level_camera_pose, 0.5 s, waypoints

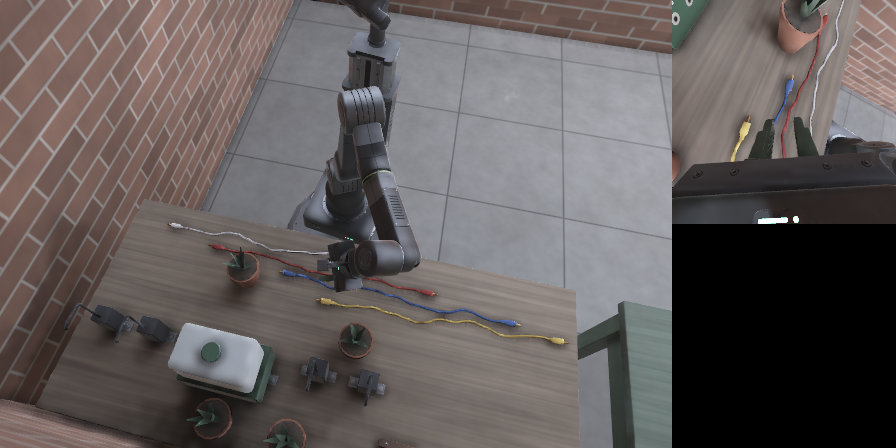R -33 1014 422, -53 82 21, -18 -35 92, 25. Base. Camera 1981, 0 88 48, 100 0 0
R492754355447582521482465592025 B500500500

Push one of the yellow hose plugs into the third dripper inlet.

R497765344427568509513500599025
